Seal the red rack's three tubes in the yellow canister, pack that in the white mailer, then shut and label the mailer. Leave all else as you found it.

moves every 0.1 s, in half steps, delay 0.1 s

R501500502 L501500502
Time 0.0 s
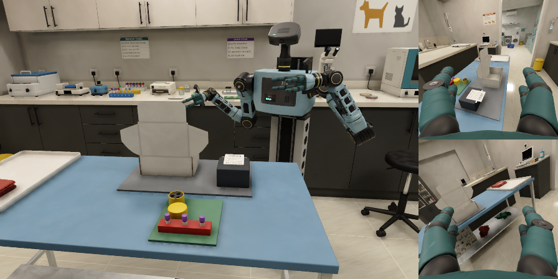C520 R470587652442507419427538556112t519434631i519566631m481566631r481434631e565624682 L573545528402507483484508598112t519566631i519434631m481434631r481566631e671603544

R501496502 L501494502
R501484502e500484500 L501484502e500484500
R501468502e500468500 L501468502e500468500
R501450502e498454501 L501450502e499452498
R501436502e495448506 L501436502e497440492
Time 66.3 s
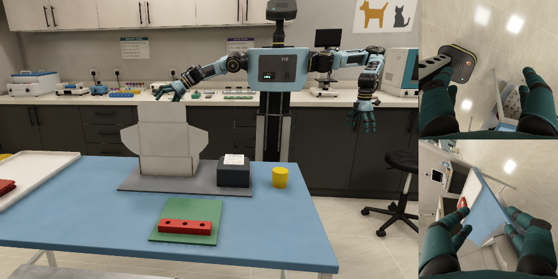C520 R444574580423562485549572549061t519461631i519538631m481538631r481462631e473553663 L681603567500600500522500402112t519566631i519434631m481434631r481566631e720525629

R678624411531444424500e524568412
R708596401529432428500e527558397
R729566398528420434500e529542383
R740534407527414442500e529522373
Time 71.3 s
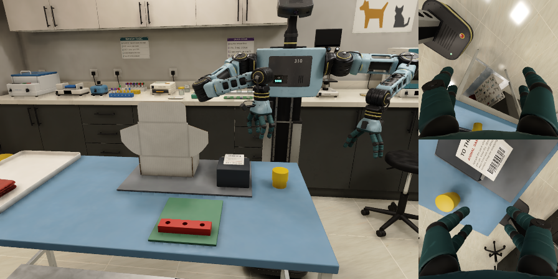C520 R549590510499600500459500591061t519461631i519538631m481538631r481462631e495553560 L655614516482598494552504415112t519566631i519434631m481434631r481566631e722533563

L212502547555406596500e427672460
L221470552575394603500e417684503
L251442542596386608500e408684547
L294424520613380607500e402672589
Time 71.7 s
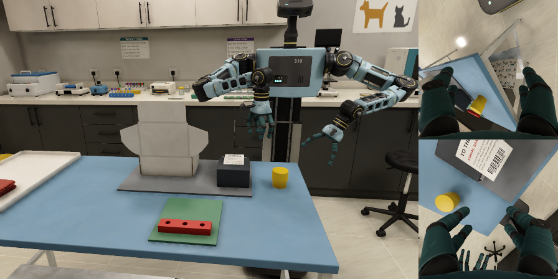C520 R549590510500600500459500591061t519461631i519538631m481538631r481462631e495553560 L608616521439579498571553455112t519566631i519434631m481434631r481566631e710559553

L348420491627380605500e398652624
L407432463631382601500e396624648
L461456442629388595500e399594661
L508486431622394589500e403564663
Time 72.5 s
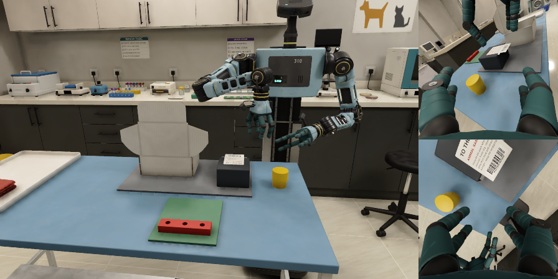C520 R549590510500600500459500591061t519461631i519538631m481538631r481462631e495553560 L581602510415517450459536583112t519566631i519434631m481434631r481566631e680594594

L554538485541456532500
L534526492523474518500
hold
hold
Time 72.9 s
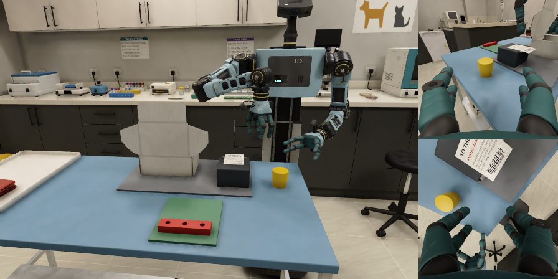C520 R549590510500600500459500591061t519461631i519538631m481538631r481462631e495553560 L591608506427517433433502574112t519566631i519434631m481434631r481566631e672593607

hold
hold
hold
hold
hold
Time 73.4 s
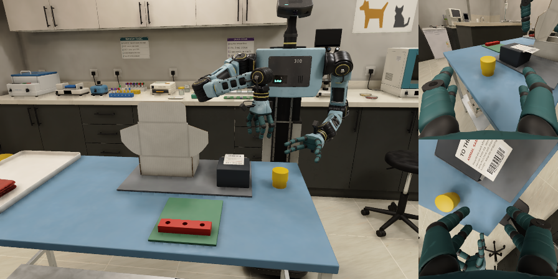C520 R549590510500600500459500591061t519461631i519538631m481538631r481462631e495553560 L592609505429517432431500572112t519566631i519434631m481434631r481566631e671593607

L502498503
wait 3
R513512478500502500500e512488483 L487510490
R526528451500504500500e525474466 L473522478
R538544421500506500500e547474450 L457536460
R545554401500508500500e569486443 L449544448
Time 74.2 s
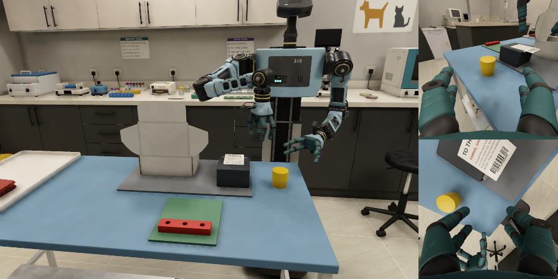C520 R551591507500600500460500591061t519461631i519538631m481538631r481462631e496552558 L590611504429517432431500573112t519566631i519434631m481434631r481566631e670594606

R553560390497510500500e590498440 L450544450
R554560389497510500500 L457538460
R549554403 L473524478
R541544422496506501500
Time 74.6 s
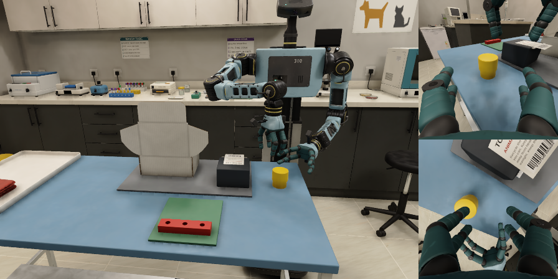C520 R558601490500600501464499593061t519461631i519538631m481538631r481462631e510550548 L582618496429517432431500572112t519566631i519434631m481434631r481566631e665597595

R526526451
hold
R504504492497502500500 L500498500
hold
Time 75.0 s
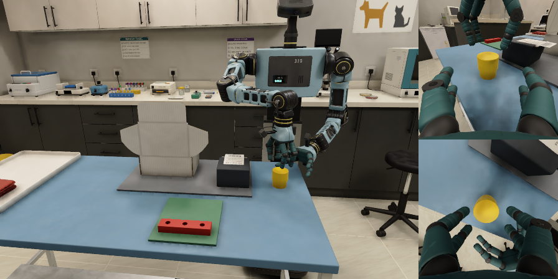C520 R563607480500600501466499594061t519461631i519538631m481538631r481462631e521550544 L580619495429517432431500573112t519566631i519434631m481434631r481566631e664598593

hold
hold
R501514502 L482506486
R503528500 L466514471
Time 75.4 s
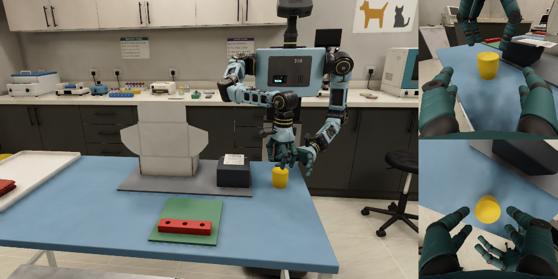C520 R564607479500600500467500594061t519461631i519538631m481538631r481462631e522550543 L580619494429517432431500573112t519566631i519434631m481434631r481566631e664598593

R503538500 L452520456
R500542500 L448520451
R500540503 L451516454
R500538503 L454512459
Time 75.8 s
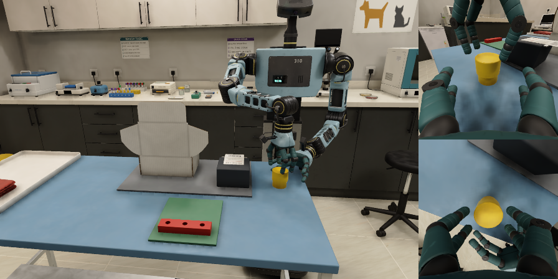C520 R564612479500600500467500594061t519461631i519538631m481538631r481462631e523552544 L573622488429517432431500573112t519566631i519434631m481434631r481566631e660599585

R501526504 L461508464
L466506468
L476504478
hold
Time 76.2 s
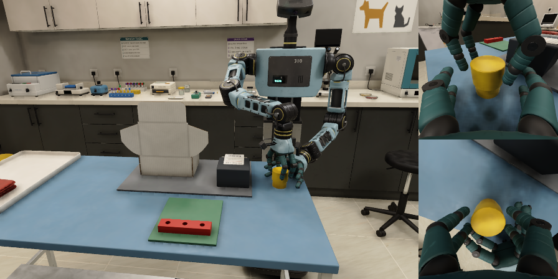C520 R564617479500600500467500594061t519461631i519538631m481538631r481462631e524554544 L567624482429517432431500573112t519566631i519434631m481434631r481566631e655598576

hold
L500498500
hold
hold
Lt500512494i500489495m500503500r500499499
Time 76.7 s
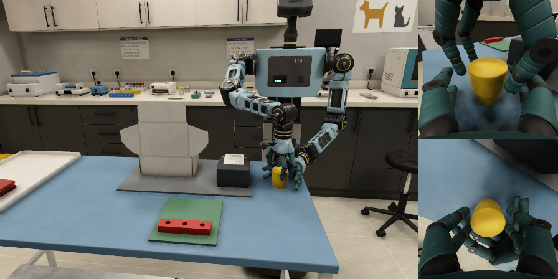C520 R564618479500600500467500594061t519461631i519538631m481538631r481462631e524554544 L565624480428517432431500573112t519566631i519434631m481434631r481566631e653598574

Lt500514493i500488494m500513504r500489503
R501498502 Li500488494m500518505r500482505
Lm500518504r500482504
Lm500518503r500482503
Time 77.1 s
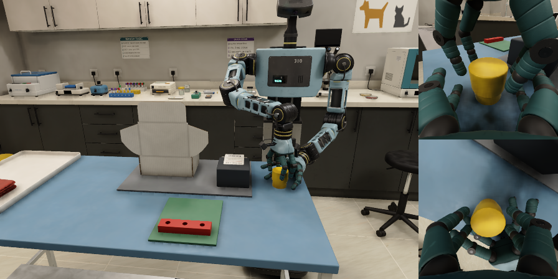C520 R564618479500600500467500594061t519461631i519538631m481538631r481462631e524554544 L565624480429517432431500573112t519578625i519423626m481443634r481558633e653598574

Lm500518502r500482502
Lm500518501r500482501
Lm500518499r500482499
Lm500518498r500482498
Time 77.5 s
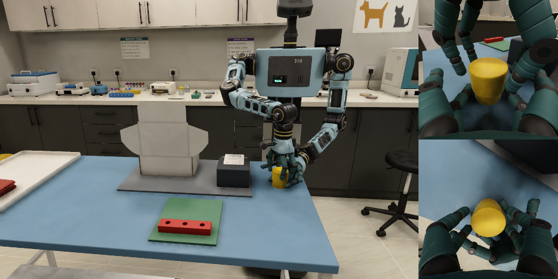C520 R564618479500600500467500594061t519461631i519538631m481538631r481462631e524554544 L565624480429517432431500573112t519579624i519420624m481467637r481534637e653598574

Lm500518497r500482497
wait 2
Rt500512500i500488500m500488500r500512500
hold
Rt500512500i500488500m500488500r500512500
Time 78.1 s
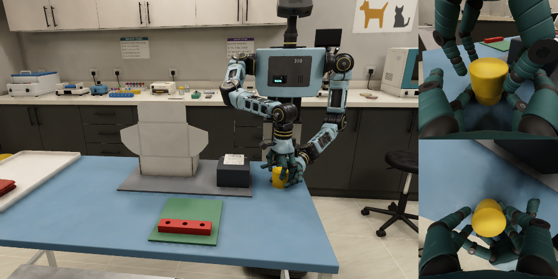C520 R564618479500600500467500594050t519467631i519534632m481534632r481466632e524554544 L565624480429517432431500573112t519579624i519420624m481469637r481531636e653598574

Rt500502499i500496499m500496499r500504499
Rt500512497i500480494m500479494r500520494
Rt500523491i500464484m500463484r500536484
Rt500528488i500457478m500456478r500543478
Rt500527489i500459479r500542479
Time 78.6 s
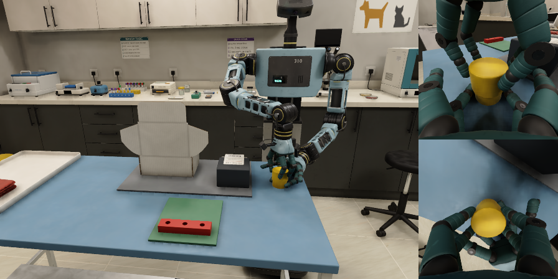C520 R564618479500600500467500594039t519473630i519528631m481529631r481472631e524554544 L565624480428517432431500573112t519579624i519420624m481469637r481531636e653598574

hold
Rt499525490i500459479
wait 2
R500498503499526498500
R500498503499556498500
R500498503500590500500
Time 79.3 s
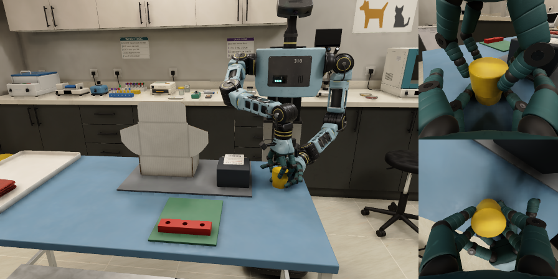C520 R564618479500600500470500595038t519474630i519528631m481529631r481472631e524554544 L565624480428517432431500573112t519579624i519420624m481469637r481531636e653598574

R501498502500614500500 L500498503500498500500
R501498502500628500500
R501498502500634500500e506506501
R500498503500638500500
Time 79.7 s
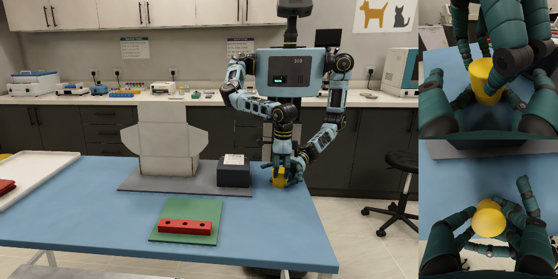C520 R564618479500600500527500596038t519474630i519528631m481529631r481472631e525556545 L565624480429517432431500572112t519579624i519420624m481469637r481531636e653598574

R498500501500638500500
R500500500499638498500
R501500502499638498500
R501500502500638500500
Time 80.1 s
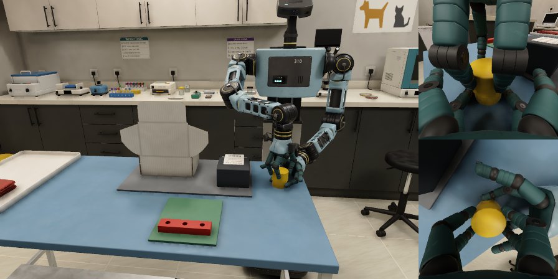C520 R564618479500600500587500550038t519474630i519528631m481529631r481472631e525558545 L565624480429517432431500572112t519579624i519420624m481469637r481531636e652599575

R501500502500640500500
R501500502500640500500 L502500503
R500500503500638500500
R500500503500638500500e508508504
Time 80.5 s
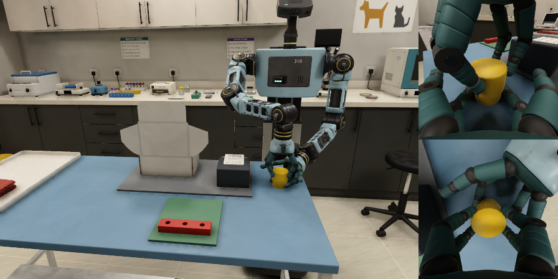C520 R564618479500600500597500474038t519473630i519528631m481529631r481472631e527560546 L565624480429517432431500572112t519579624i519420624m481469637r481531636e652599575

R500500503498638501500
R498500501498638501500
R498500501497638500500
R498500501499640498500
